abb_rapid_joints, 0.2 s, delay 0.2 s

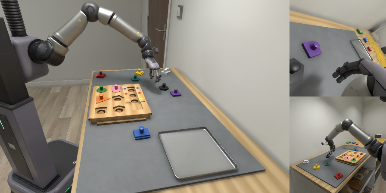R joints 144 26 -52 83 -28 -48 91, 297 -620 886, 0 0 -100, -60 -80 0, 41, tips 13 13 104, 20 66 105, 5 66 105, -9 33 55. Torso joints 641. Base. Camera -524 -895 1250, 81 32 -48, 39 -92 3
MoveAbsJ [143.8,25.9,-52.3,82.8,-28.5,-47.7,91.0], vmax, fine, tool0;
g_MoveTo 40.6;
Set_thumb [12.8,12.8,104.1];
Set_index [20.1,66.1,105.2];
Set_middle [5.5,66.0,105.4];
Set_ring [-8.8,33.4,54.9];
Set_torso [641.5];
Set_base [0.0,0.0,0.0];

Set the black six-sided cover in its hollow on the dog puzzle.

MoveAbsJ [139.1,34.3,-45.2,67.8,-31.2,-45.2,78.4], vmax, fine, tool0;
g_MoveTo 41.0;
Set_thumb [12.9,13.1,104.1];
Set_index [20.1,66.4,105.2];
Set_middle [5.4,65.4,104.8];
Set_ring [-8.8,33.6,54.5];
Set_base [0.0,-0.1,0.0];
